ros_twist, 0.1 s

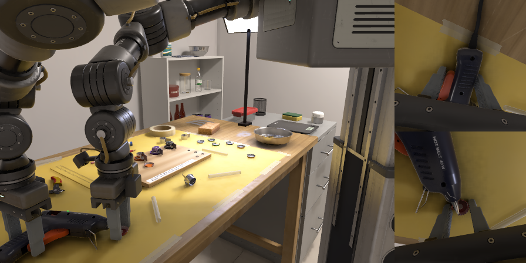R 440 81 13, 0 0 -100, -20 -98 0, 31. L 598 134 19, 0 0 -100, 89 -46 0, 51. Base. Camera 291 580 357, -1 -96 -28, -100 1 0

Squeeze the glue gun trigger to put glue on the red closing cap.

right_twist: {linear: {x: 0.000, y: 0.000, z: 0.000}, angular: {x: 0.00, y: 0.00, z: 0.00}}
right_gripper: {position: 0.029}
left_twist: {linear: {x: 0.009, y: -0.006, z: -0.001}, angular: {x: 0.00, y: 0.02, z: -0.02}}
left_gripper: {position: 0.042}
cmd_vel: {linear: {x: 0.000, y: 0.000}, angular: {z: 0.00}}
